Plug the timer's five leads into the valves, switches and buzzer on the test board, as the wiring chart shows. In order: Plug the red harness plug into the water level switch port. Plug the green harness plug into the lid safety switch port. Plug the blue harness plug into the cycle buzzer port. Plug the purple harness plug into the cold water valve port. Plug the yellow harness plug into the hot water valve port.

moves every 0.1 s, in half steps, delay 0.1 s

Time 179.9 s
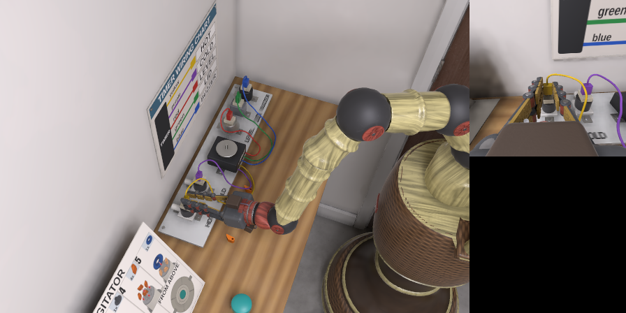C555 R466817437410525536537500593021e564702422

R504518499
R504520501
R506522501
hold
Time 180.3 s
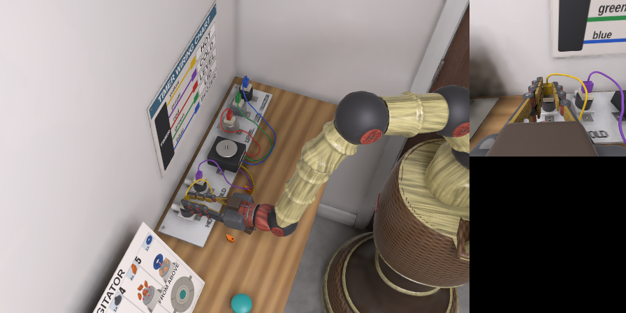C555 R466819437410524536537500593021e563704421

R506514501
R504508501
R504502501
R504496501
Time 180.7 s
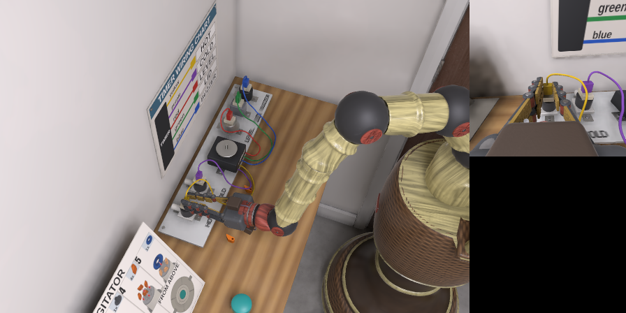C555 R466819437410525536537500593021e563703422

R504492501
hold
hold
R504492499500500500517
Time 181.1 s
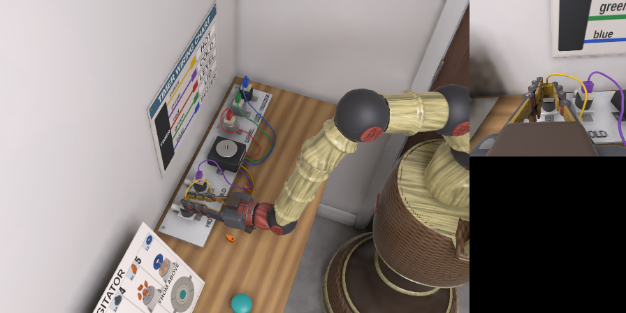C555 R466819437410526536537500593021e564702422

hold
hold
hold
hold
hold
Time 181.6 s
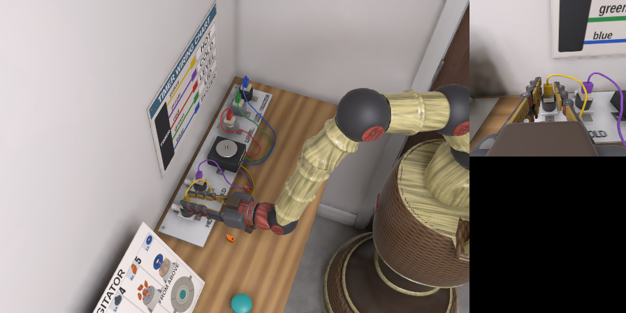C555 R466818437410526536537500593036e564702422

hold
hold
R514494498
R531490491
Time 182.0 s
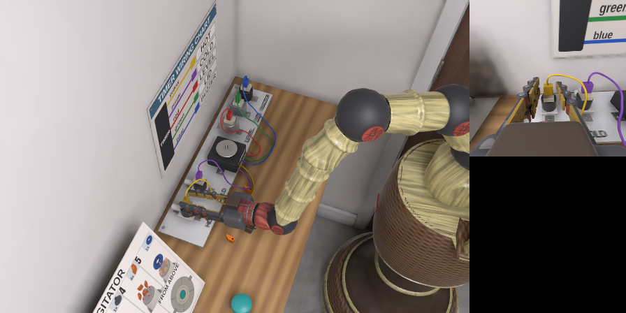C555 R466818437410526536537500593038e564702422

R556482479
R576474470
R578456470500500498500
R565432476497502494500
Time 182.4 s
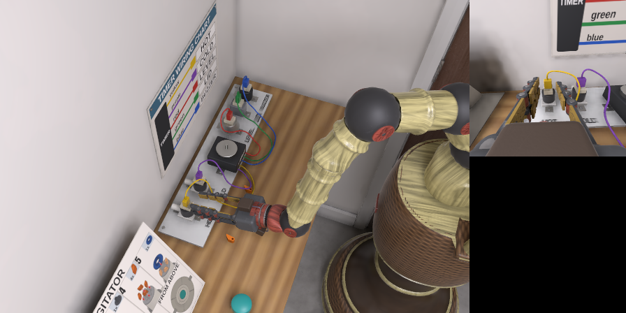C555 R478815432410526535537500593038e572694417

R548414483494502489500
R539404488494502485500
R533400489493500483500
R531400489493500483500
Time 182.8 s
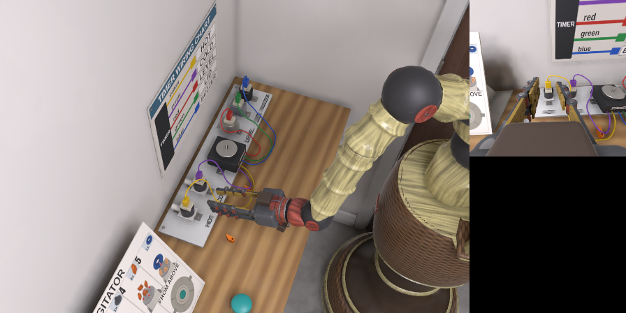C555 R488797428413535535537500593038e590674420

R529406490494500485500
R525416490494500489500
R519432493
R514452496499502496500
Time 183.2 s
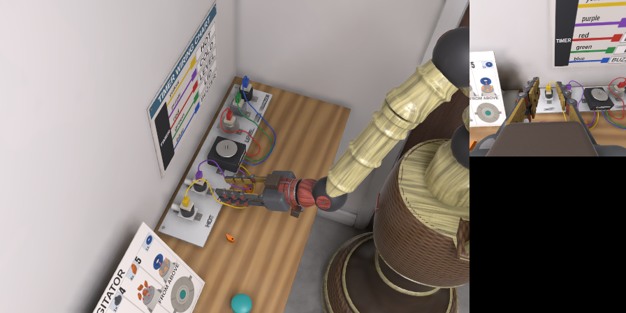C555 R494780426417544533537500593038e607661426

R508470497
hold
hold
R505496503
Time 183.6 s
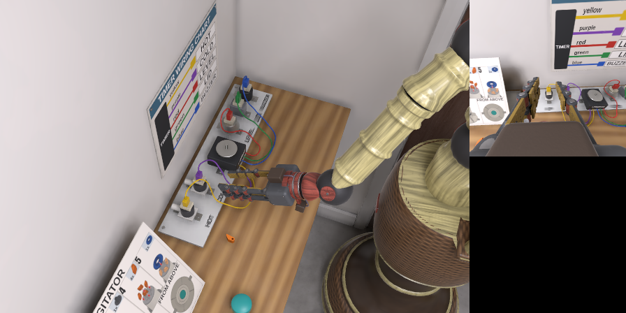C555 R495775425417545533537499593038e610659426

hold
hold
hold
hold
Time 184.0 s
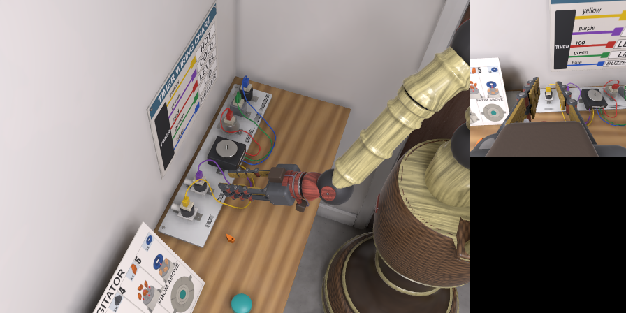C555 R495775425417545534537499593038e611659427

hold
hold
R502496502
hold
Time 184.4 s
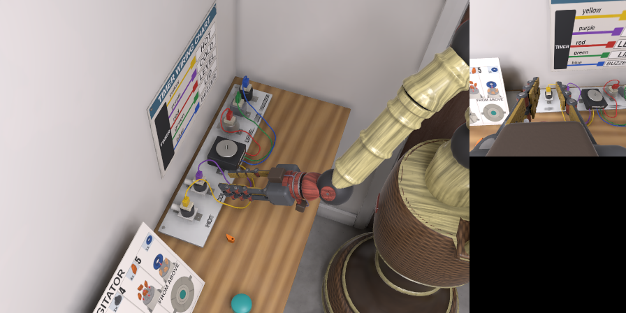C555 R495775425417545534537499593038e611659427

hold
hold
hold
hold
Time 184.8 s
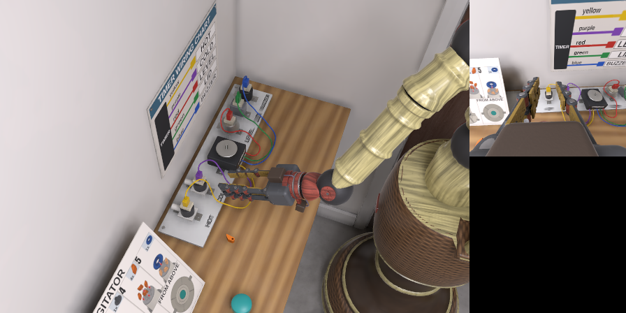C555 R495775425417545534537499593038e610659427

done
